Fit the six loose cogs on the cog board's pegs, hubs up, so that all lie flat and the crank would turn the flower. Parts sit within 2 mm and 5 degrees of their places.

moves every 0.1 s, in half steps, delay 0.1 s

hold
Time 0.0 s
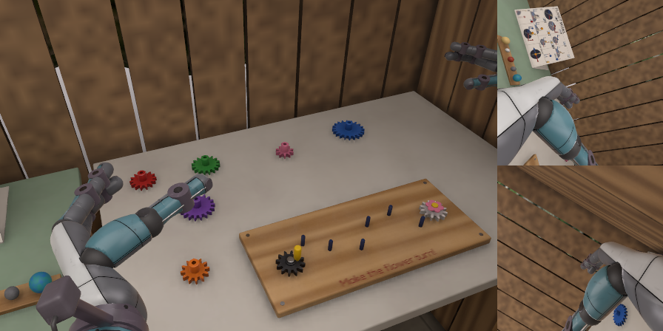C538 R613601463401491513514493599119t521487652i530630654m506630655e675675336 L470578346543490590586474456119t521513652i530370654m506370654e533668248

R500502500
hold
R500502500e503492493 L500502500e511494502
Re504486491 Le517490502
Re503482487 Le521488501
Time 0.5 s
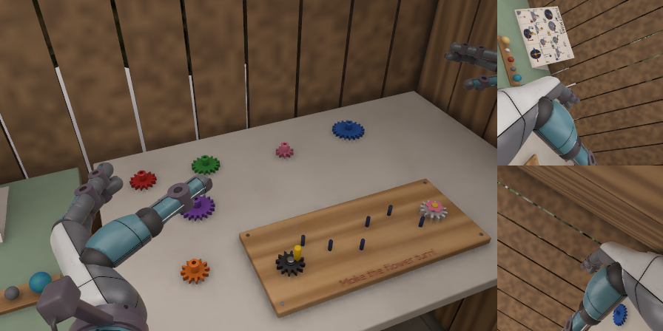C538 R613601463401491513514493599119t521487652i530630654m506630655e675674335 L470578346543490590586474456119t521513652i530370654m506370654e533668248

R500504500e503480487 Le521486501
R500502500e505476485 Le525484502
Re506472482 L500502500e530480504
Re506468482 Le532478505
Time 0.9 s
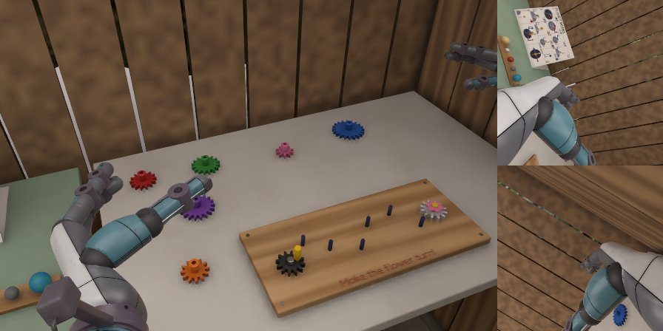C538 R613601463401491513514493599119t521487652i530630654m506630655e676670333 L470578346543489590586474456119t521513652i530370654m506370654e538665249

R500502500e508464480 Le534474507
R500506500e508462480 L500502500e536470506
Re508458480 Le538468506
Re508456480 Le538466506
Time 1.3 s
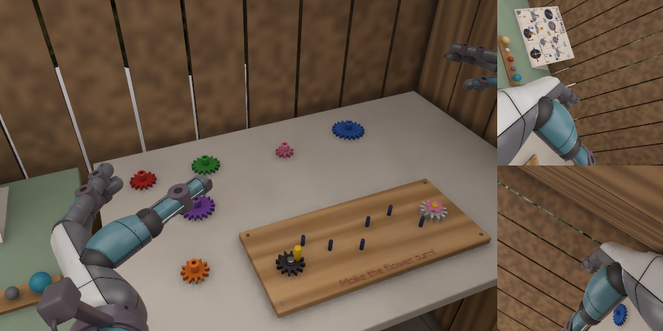C538 R613601463401491513514493599119t521487652i530630654m506630655e677663329 L470578346543489590586474456119t521513652i530370654m506370654e545659250

R500502500e506454480 L500504500e539464508
Re506454480 Le539464508
Re506454480 Le535462509
Re504452483 Le534462507
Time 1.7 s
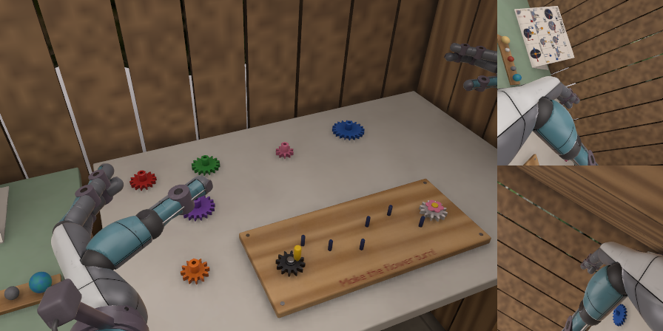C538 R613602463401491513514493599119t521487652i530630654m506630655e679653325 L470579346543489590586474456119t521513652i530370654m506370654e553652252

Re502452483 L500500498e532460507
Re500450484 Le533460509
R500502500498500498500e498450484 Le531460509
Re495450485 Le531460509
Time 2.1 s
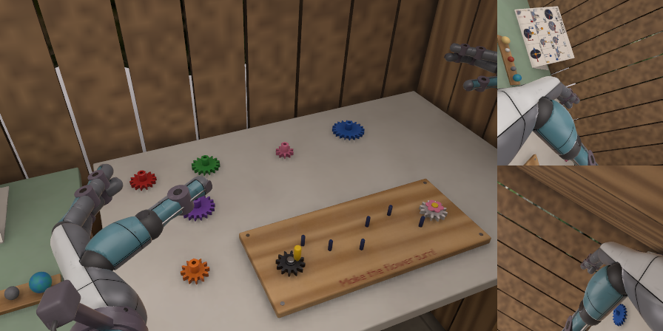C538 R613601463401490513514493599119t521487652i530630654m506630655e679643322 L470578346543489590586474456119t521513652i530370654m506370654e560644254

Re493450487 L500500500e527460510
R500500500e491450488 Le527462510
Re492458492 Le521468510
R500500500e494466493 L500500500e516474507
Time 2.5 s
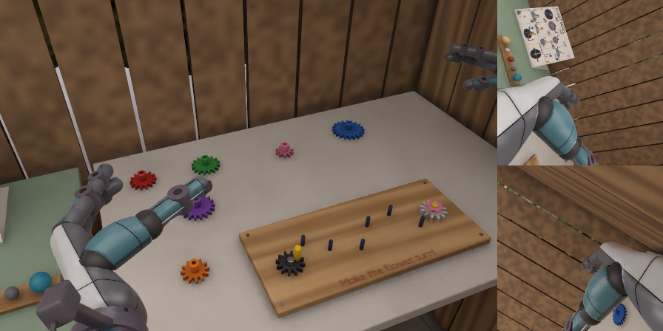C538 R613601463401491513514494599119t521487652i530630654m506630655e677632319 L470578346543489590586474456119t521513652i530370654m506370654e566636257

R500502500e497474495 Le511482504
Re498480498 Le507486505
R500496500 L500498500
R500494500502500500500e500490500 L500496500e503494503
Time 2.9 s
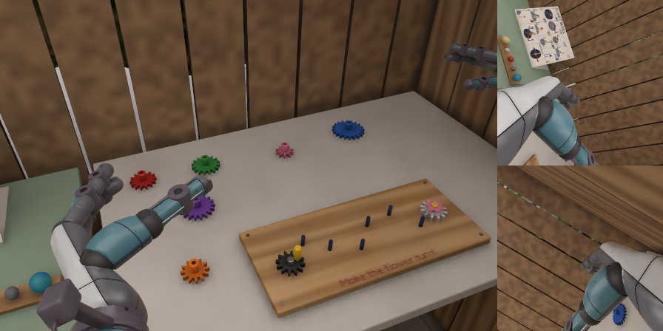C538 R613601463401491513514494599119t521487652i530630654m506630655e676626318 L470578346543489590586474456119t521513652i530370654m506370654e569631258

L500496500
R500490502
R500506500
hold
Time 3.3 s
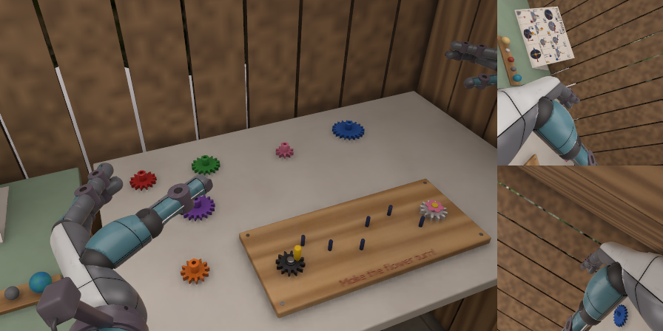C538 R613601463401491513514493599119t521487652i530630654m506630655e676625318 L470578346543490590586474456119t521513652i530370654m506370654e570630258

hold
hold
Li499500500m500504500
Li497500500m500529496
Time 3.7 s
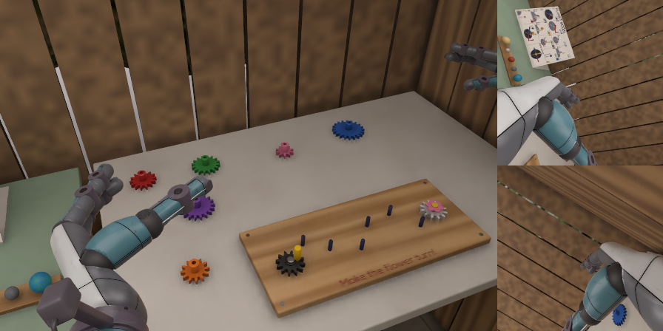C538 R613601463401491513514493599119t521487652i530630654m506630655e676625318 L470578346543490590586474456119t521513652i530370654m506370654e570630258

Li494500499m501562475
Li493500499m502564452
Lm502543448
Lm502517467
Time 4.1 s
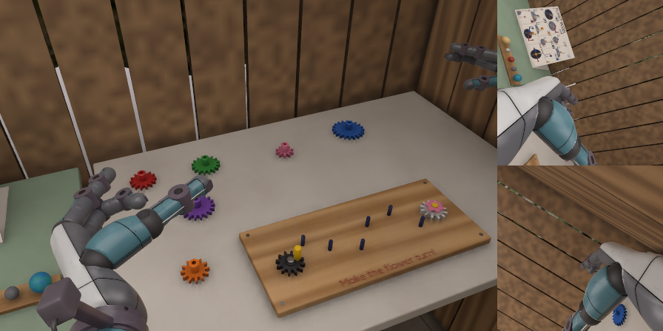C538 R613601463401491513514493599119t521487652i530630654m506630655e676625318 L470578346543490590586474456090t521514652i523371653m507436620e570630258

hold
Lm501502492
hold
R501496496e511500495 L499502506498500500500t500497501i499510502m500500496
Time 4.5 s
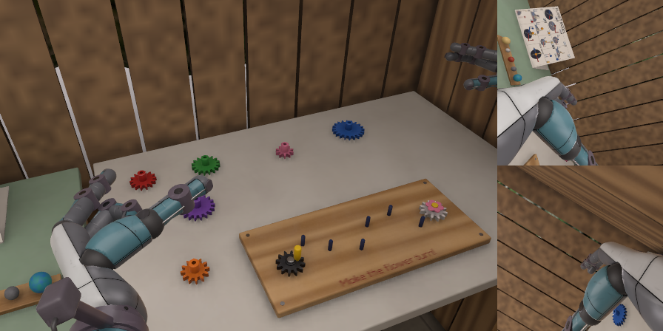C538 R613601463401491513514493599119t521487652i530630654m506630655e676625318 L470578346543490590586474456085t521514652i522371653m509445595e570630258

R503490485e537502490 L500506518492498502500t500493501i499514502
R505480470e565504481 L502512534487496505500t500490501i500516501
R510470455e592504473 L504520552479494509500t500489500i500512500
R512458438e611498466 L504526571476492510500t500490500i500511500e481500496
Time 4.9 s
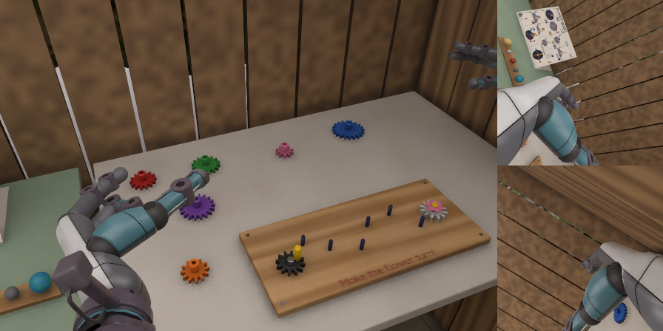C538 R613598458401491513514493599119t521487652i530630654m506630655e683625316 L470581352542497591587473459069t522505653i521387654m509445593e569630259

R513450423e598498455 L503534587474492510500t500490500i500510500e459496464
R513444413e570500445 L503540596474492510500t500489500i500511500e439490446
R511442411e542504439 L502544598473490508500t500488500i500511500e423486452
R511444422e526506443 L502544600474490510500t500488500i501511500e415484468
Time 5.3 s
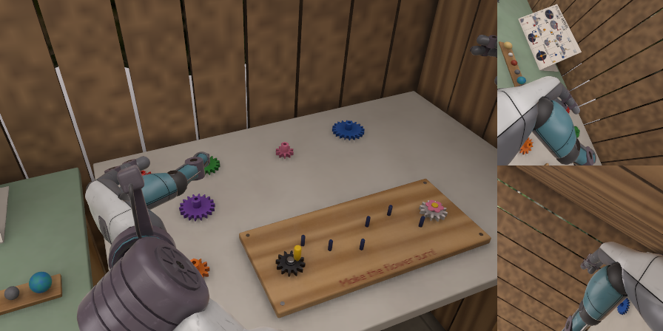C538 R617588442401492514514493599119t521486652i530630654m506630655e703625307 L471589370537517592591472469050t522493653i521399654m509445593e561629254

R510456436 L505546602474490510500t500489500i501511500e409480486
R508468455 L505548603474490510500t500489500i501511500e424484519
R506478472500498502500 L505546602474492510500t500490500i500504500e457492565
R503490485 L505548602472492511500t500490500i500504500e482500594
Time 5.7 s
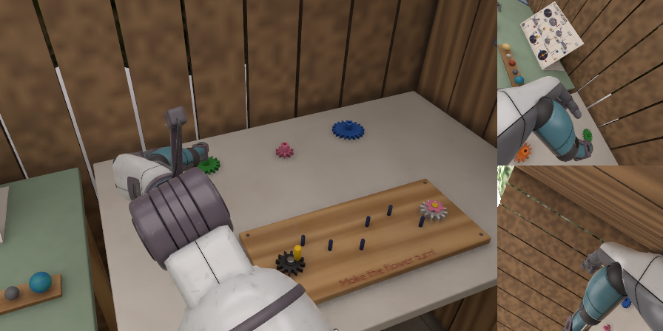C538 R619579429401491514514493599119t521486652i530630654m506630655e706627296 L471599391529536589594474480030t522479653i522413655m509445593e543626251

L505550603472490511500t499500500i499500500e493500604
L505552603472490511500t500496499i501509499m500500498
L505548602474492510500t500501500i500501500m500501500
R500498500 L504550600474492510500t500496500
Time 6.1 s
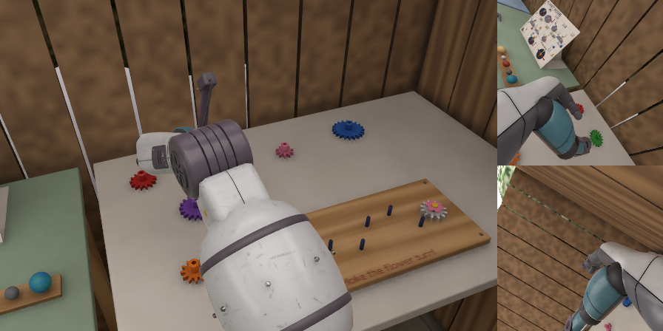C538 R619578428401491513514493599119t521486652i530630654m506630655e707627295 L471610412521554581597478490022t521473653i523417654m509445592e540625272

L506554599473490508500t500496501m500500501
L506556599474490510500t500498500i500501500e501476602
L506558599472492511500t501489498i502512498m500500497
L505562595472492511500t500499500i500500501m499500500
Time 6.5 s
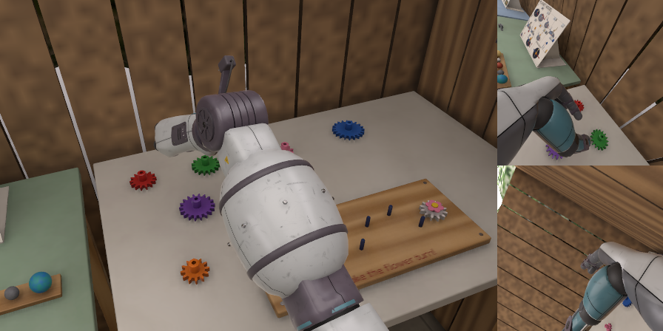C538 R619578428401491513514493599119t521486652i530630654m506630655e707627295 L472623432512570570599483499019t521470653i523416654m509446593e540622293

L507566595474492510500i500497500m500500501e493460596
L508570590474492510500i499493501e475452588
L505572583474490510500e480448591
L503572569474490510500e496450589
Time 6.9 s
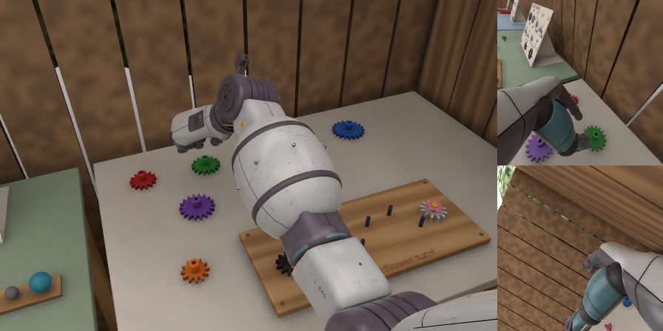C538 R619578428401491513514493599119t521486652i530630654m506630655e707627295 L472637451504583556599491507018t521469653i523416655m509446593e537613313

L505568550474492510500e506454581
L505550532479494509500
L504534516485496505500
L501522504
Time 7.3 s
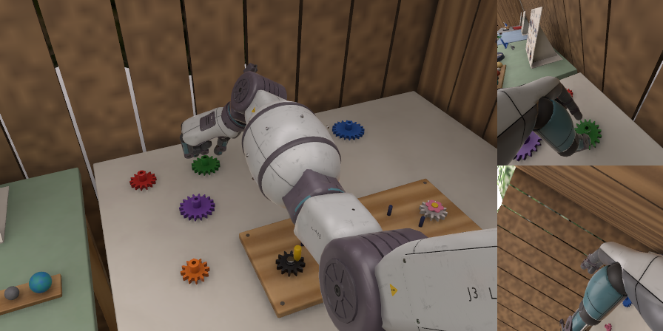C538 R619578429401491513514493599119t521486652i530630654m506630655e707627295 L472650460496591541599499513018t521469653i523415655m509446593e537604329

L500508500496498501500
hold
hold
hold
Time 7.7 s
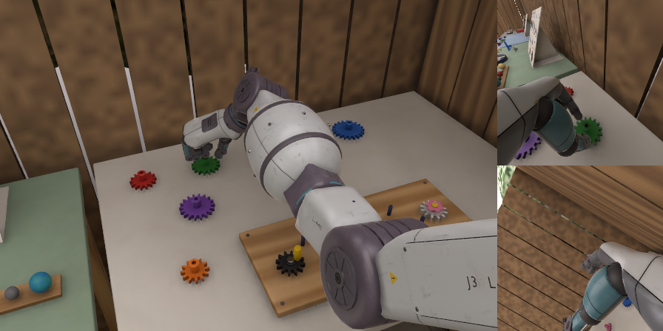C538 R619578428401491513514493599119t521486652i530630654m506630655e707627295 L472651460494592538599500514018t521469653i523415655m509446593e538602332

hold
L497500505
L494500508502500500500
L491500512
L490504510
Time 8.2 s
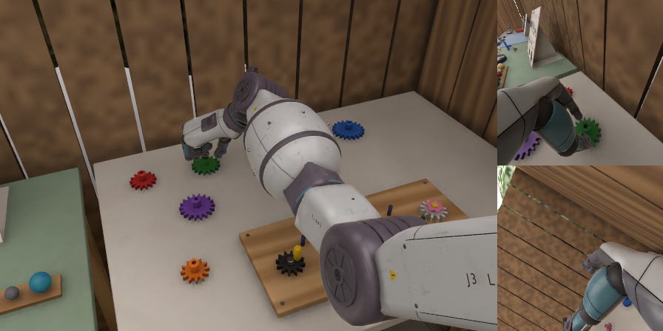C538 R619578428401491513514493599119t521486652i530630654m506630655e707627295 L472651461495592539599500514018t521469653i523415655m509446593e538601333

L494508508
L497516503t500497500i500502500
L500520502t500494500i500505500
L500516502t500494500
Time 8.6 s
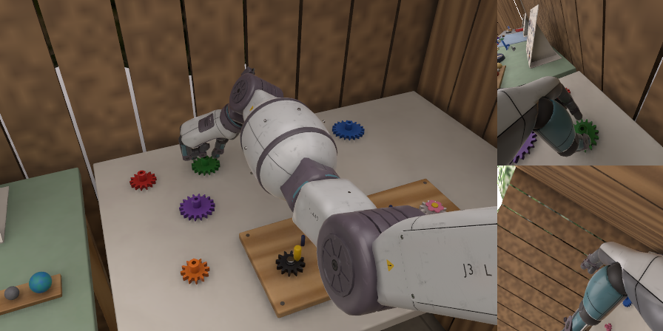C538 R619578428401491513514493599119t521486652i530630654m506630655e707627295 L470654463495592539599500514018t521469653i523416655m509446593e537599335

L498510502t500495500i500505500
L498506500t500495500i501505500
L500504500t500496500i501505500
Lt500495500i501505500
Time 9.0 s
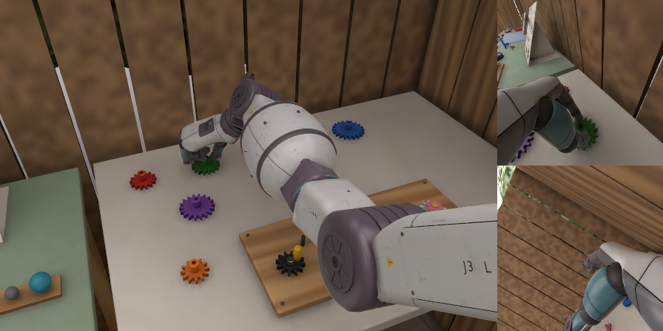C538 R619578428401491513514493599119t521486652i530630654m506630655e707627295 L470656463495592539599500514008t522462653i523422655m509446593e537599335

Lt500499500i500501500
Lt500497499i500504499m500500499
Lt501493498i501507498m500500496
L500502500t500491497i501509497
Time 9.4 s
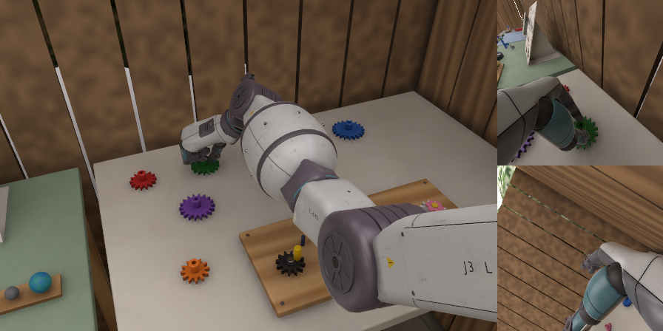C538 R619578428401491513514493599119t521486652i530630654m506630655e707627295 L470656463495592539599500514005t522460653i524424655m509446593e537599335

Lm500500496
Lt500490497i501510497m500500496
L500498500m500500496
L500490500m500500496
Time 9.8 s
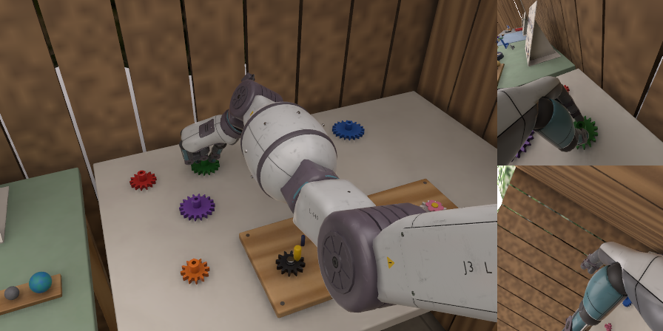C538 R619578428401491513514493599119t521486652i530630654m506630655e707627295 L470656463495592539599500514003t521459653i524425655m509446587e537599335

L500480500m500500496
L502458498500502500500
L505442493500504500500t501491498m500500496
L519430473500504500500
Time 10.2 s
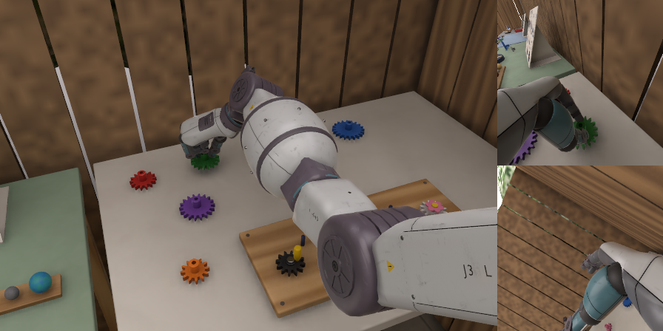C538 R619578428401491513514493599119t521486652i530630654m506630655e707627295 L470650463495592539599500514003t521459653i524425655m509445583e537600335

L536430451500504500500m500500497
L554452430500506500500i501509498m500499497e512554427
L561476418e511556413
L566496411498504500500e505552406
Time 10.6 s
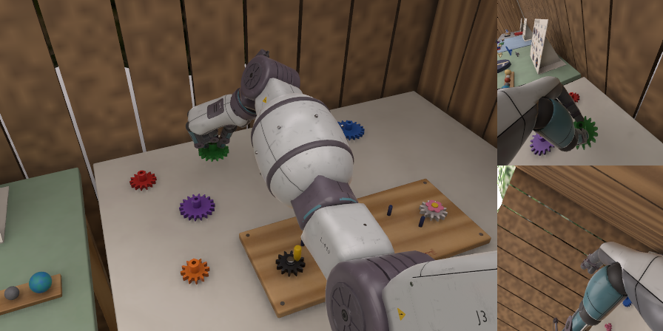C538 R619578428401491513514493599119t521486652i530630654m506630655e707627295 L479638451496592540599500510004t521459653i524425655m509445579e539608324

R500500500 L566502411498506498500e495544405
L568502413e497540406
L568502413500506498500e511538411
L570502412e521536413
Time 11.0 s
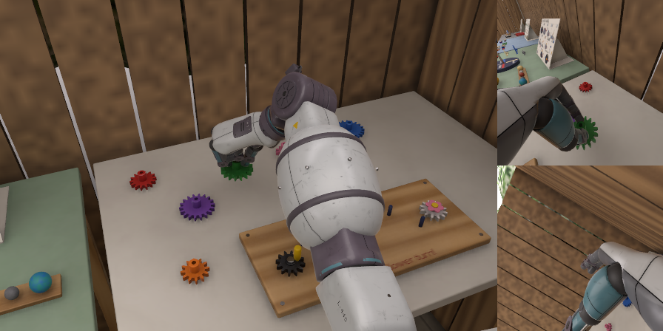C538 R619578428401491513514493599119t521486652i530630654m506630655e707626295 L493638433497592540600500507004t521459653i524425655m509444578e539618304

L570500410498506498500e524530415
L570502412498506498500e526526414
L568504413e528522414
L566504413500504498500e528520414
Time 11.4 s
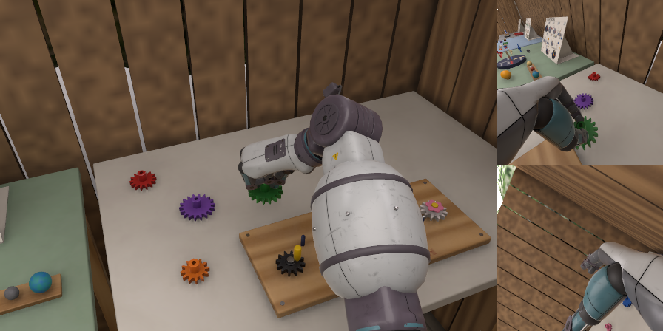C538 R619578428401491513514493599119t521486652i530630654m506630655e707626295 L508638414499592540600500503004t521459653i524425655m509444578e544624285

L565504416500506498500e526516416
L557510427e522512425
L545510445498504500500
L529514465
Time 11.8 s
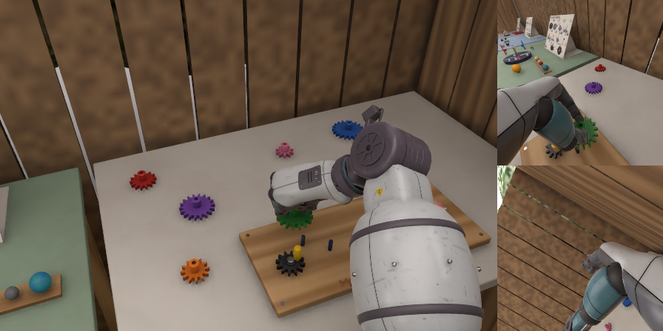C538 R619578428401491513514493599119t521486652i530630654m506630655e707627295 L521639398500591541600500500004t521459653i524425655m509444578e550628268

L516518480498502498500
L506512492500502498500
Lt502490497
hold
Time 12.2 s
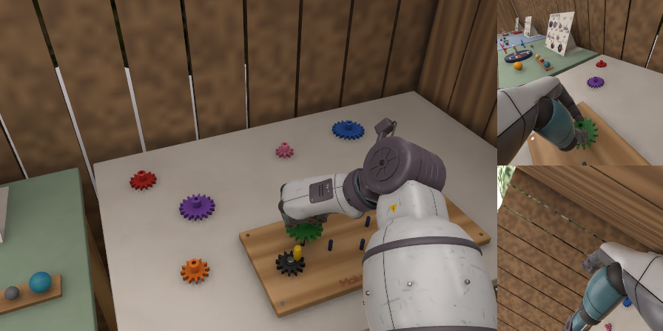C538 R619578428401491513514493599119t521486652i530630654m506630655e707627295 L524641394501592540600499498004t521459653i524425655m509444578e552628262

hold
hold
L500502500500498500500
L500506498500498502500
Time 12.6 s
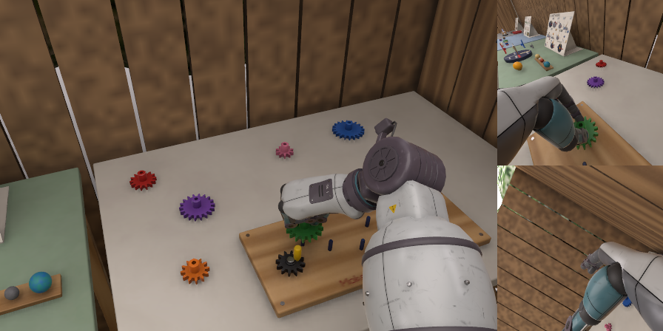C538 R619578428401491513514493599119t521486652i530630654m506630655e707627295 L524641394501592540600499499004t522459653i524425655m509444578e552628261

L500510498
L502510500e493498495
L500510502e481496498
L500510500e479496497
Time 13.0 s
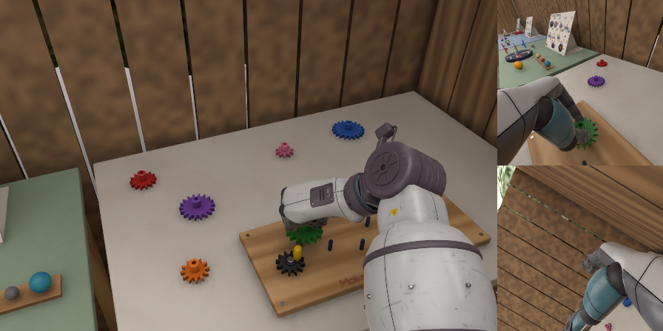C538 R619578428401491513514493599119t521486652i530630654m506630655e707627295 L524643394500592540600500499004t522459653i524425655m509444578e552628261

L500512500e489498496
L500510500
L500510500
L500512498
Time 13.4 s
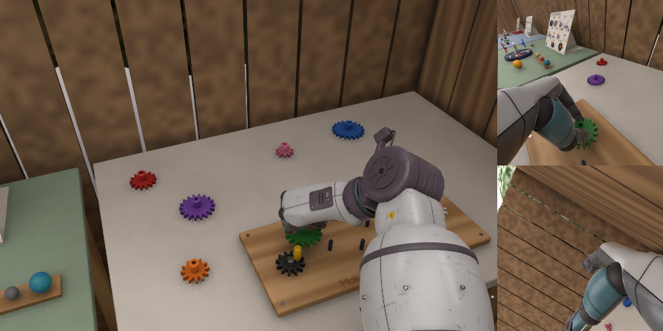C538 R619578428401491513514493599119t521486652i530630654m506630655e707627295 L524646394500592540600500499004t522459653i524425655m509444578e549628260

L500510500
L500510500
L500510500
L502510500
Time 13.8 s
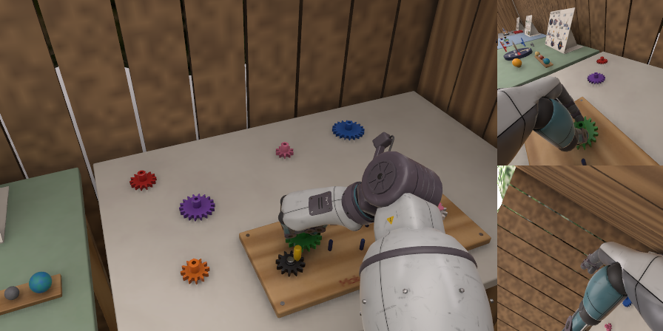C538 R619578428401491513514493599119t521486652i530630654m506630655e707627295 L524648394500592540600500499004t522459653i524425655m509444578e549628259

L502510500
L500512500
L500512500t501492498
L500512500
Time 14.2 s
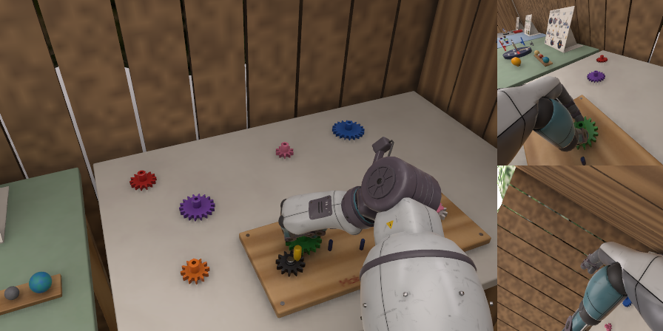C538 R619578428401491513514493599119t521486652i530630654m506630655e707627295 L524650394500592540600500499004t522459653i524425655m509444578e550628259

L500510500
L500508500
hold
hold
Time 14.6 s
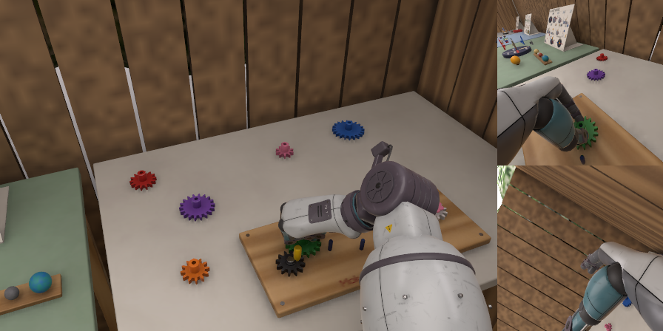C538 R619578428401491513514493599119t521486652i530630654m506630655e707627295 L524652394500592540600500499004t522459653i524425655m509444578e550628258

hold
L500498500t501495499i501505499
Lt500501500i500501500
L500498500i500499500
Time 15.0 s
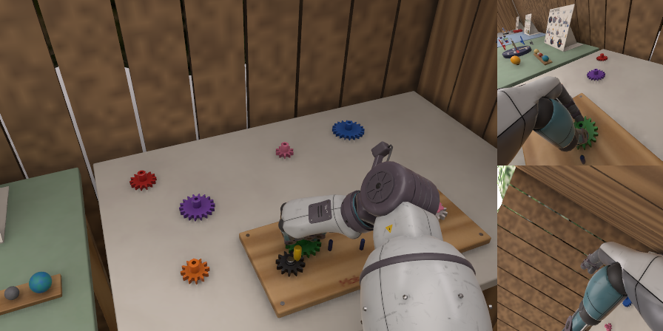C538 R619578428401491513514493599119t521486652i530630654m506630655e707627295 L524652394500592540600500499005t522459653i524425655m509444578e550628258

Lt500501500
Li500499500
L500498500t500501500i500499500
L500490500t500505500i499495500m500500501
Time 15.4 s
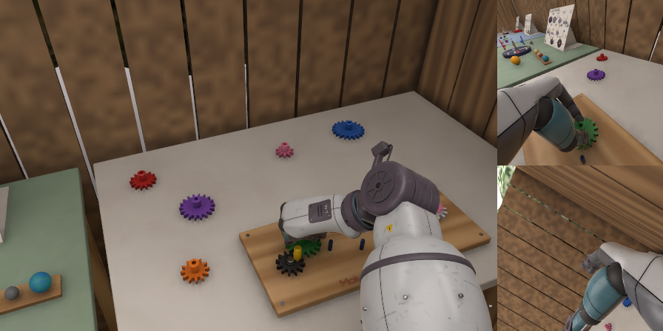C538 R619578428401491513514493599119t521486652i530630654m506630655e707627295 L524652394500592540600500499007t521461653i524423655m509444578e550628258

L500482502t500507500i499493499m500500502e491498506
L499470515500502500500t500505500m500501509
L497464533500506500500t500499500i500501500m500501506
L495470567500508500500t500501500i500499500m500503507
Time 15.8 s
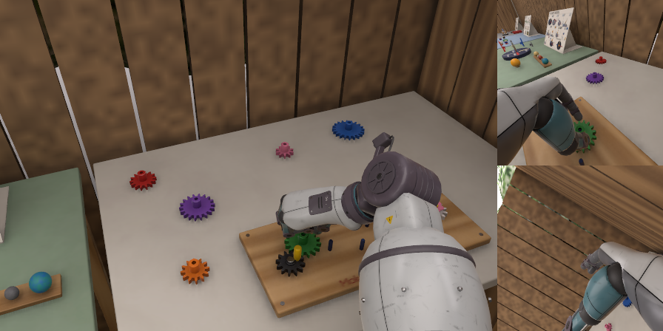C538 R619578428401491513514493599119t521486652i530630654m506630655e707626295 L524647396500591540600500498016t521467653i523417655m509445584e549628260

L495484595498508500500t500502500i500498500m500502505e488494593
L495494612498506500500e489488605
L493500614500506500500m500500503e493484604
L496498616502508500500m500499502e496480601
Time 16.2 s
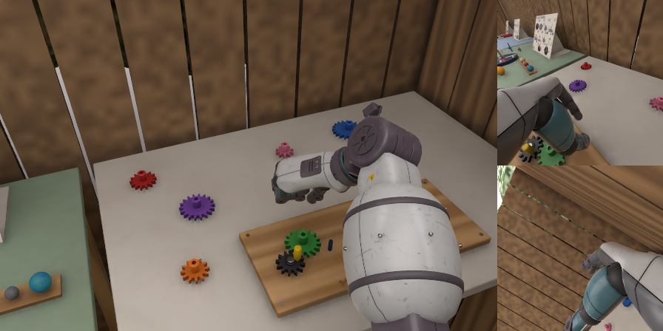C538 R619578428401491513514493599119t521486652i530630654m506630655e707627295 L522644416502592539600500493016t521468653i523415655m509448590e547626278

L497500613500508500500e490474599
L495498614500508500500m500499502e473464598
L493500614502508500500e466458596
L493502614502508500500m499499502e481458595
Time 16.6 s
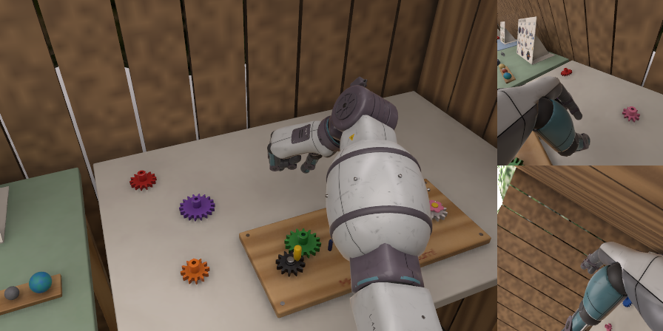C538 R619578428401491513514493599119t521486652i530630654m506630655e707626295 L521644440505592538599500487017t521468653i523415655m509447592e544621299

L493500614502508500500e497456597
L495500614502508500500e502450598
L498508609502508500500e486442591
L497522587502506500500e484448573
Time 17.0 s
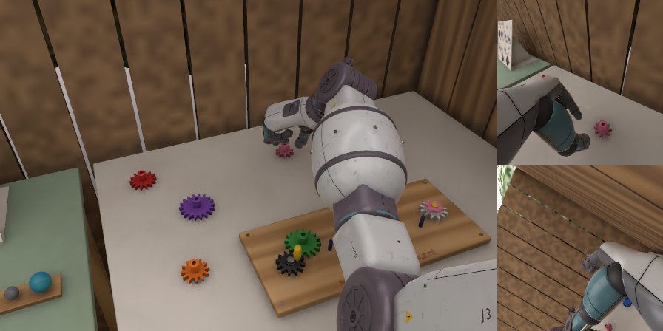C538 R619578428401491513514493599119t521486652i530630654m506630655e707626295 L520644464507592538598500482018t521468653i523415655m508446593e541611320

L493532561502506500500
L497530533
L499524513502504500500
hold
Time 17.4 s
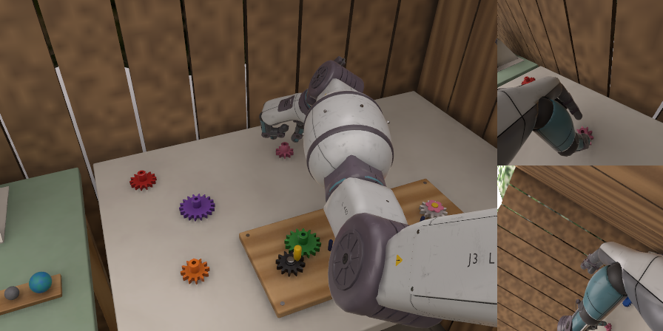C538 R619578428401491513514493599119t521486652i530630654m506630655e707626295 L519650476509592538598499478018t521468653i523415655m508446593e540602333

L500506498
hold
hold
L500510500500500502500
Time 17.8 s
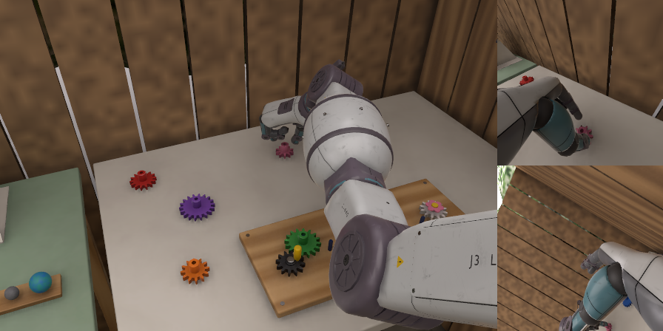C538 R619578428401491513514493599119t521486652i530630654m506630655e707626295 L519651476509592538597500478018t521468653i523415655m508446593e540602332

L502520498t500498500i500502500
L502524498t500495500i500505500
L500518500t500495500
L500510500t500495500i500505500
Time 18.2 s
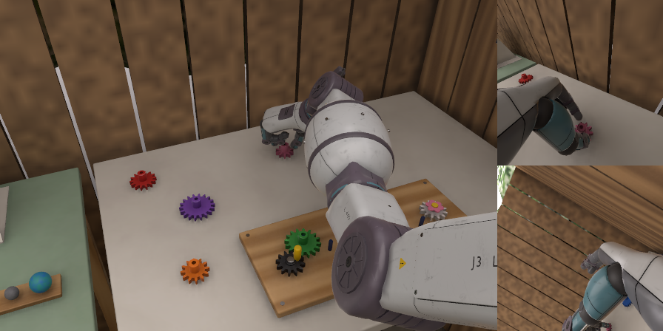C538 R619578428401491513514493599119t521486652i530630654m506630655e707626295 L519655475508592538597501477014t521466653i523417655m508446593e541603332

L500506500t500495500i500505500
Lt500496500i501505500
L500502500t500496500i501505500
Lt500495500i501505500
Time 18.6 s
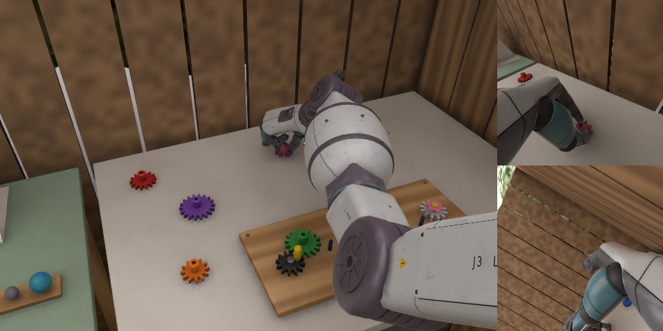C538 R619578428401491513514493599119t521486652i530630654m506630655e707626295 L519656475508592538597501478006t521461653i524423655m508446593e542603332

Lt500498499i500503499m500500499
Lt500495498i500506498m500500497
Lt501491497i501509497m501501496
Lm501500496
